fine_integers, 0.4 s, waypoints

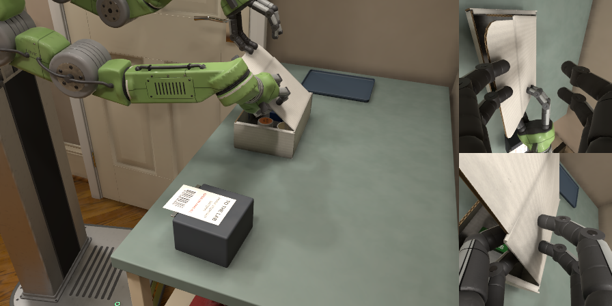R 602 -30 130, 28 81 -51, 77 12 62, 4, tips 18 -11 144, 18 9 143, -18 10 143, -18 -8 146. L 571 79 237, 58 -14 -80, 78 -19 60, 60, tips 19 38 147, 18 -38 146, -18 -38 147, -18 38 146. Base. Camera 621 -980 597, -11 83 -55, 99 13 0
60240,-2978,12991,-13345,-21909,-14243,442,1788,-1111,14402,1842,931,14262,-1842,985,14341,-1842,-783,14574,57139,7933,23731,20401,15980,5320,5985,1871,3769,14687,1842,-3816,14636,-1842,-3751,14659,-1842,3772,14633,0,0,0

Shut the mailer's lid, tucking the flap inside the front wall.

60217,-3015,12704,-13361,-21966,-14091,0,1870,690,13325,1842,-1052,13360,-1842,-1453,13119,-1842,2793,11880,56463,8248,18531,21777,17420,3749,5970,1850,3746,14692,1842,-3836,14634,-1842,-3804,14666,-1842,3793,14633,-5,-8,-3
